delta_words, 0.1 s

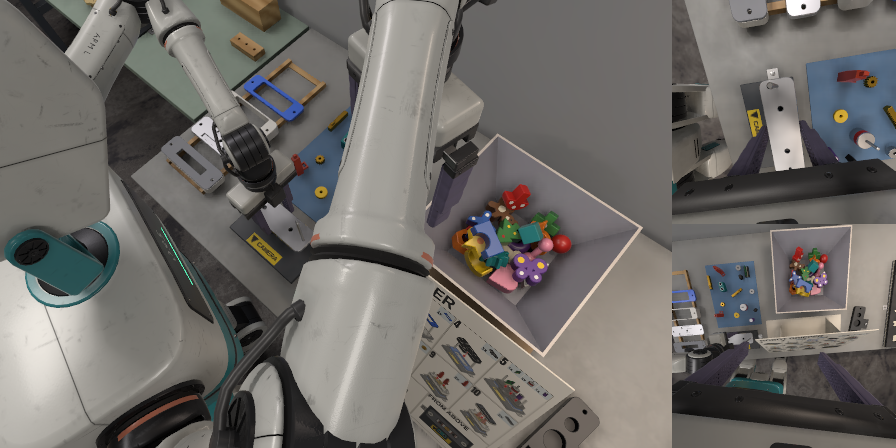R 45 445 274, 0 100 0, 56 0 -83, 128. L -182 836 411, 0 100 0, 68 0 73, 58. Base. Camera 900, -6 90 42, 100 7 0

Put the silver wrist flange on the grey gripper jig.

R right 0 L left 1 down 16 near 9 tipaway 0 close 10 B500500500
